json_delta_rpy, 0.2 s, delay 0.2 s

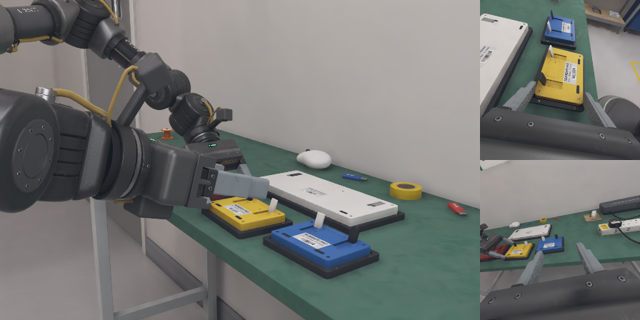R 568 131 175, 58 76 -30, 79 -61 0, 63. L 471 509 28, 53 -57 -63, -74 -67 -1, 90. Camera 685 -364 323, -21 95 -24, 98 22 0

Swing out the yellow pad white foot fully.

{"right": {"position": {"x": 0.0, "y": 0.1, "z": 0.0}}, "left": {"position": {"x": -0.1, "y": 0.1, "z": 0.0}, "grip": 0.92}}
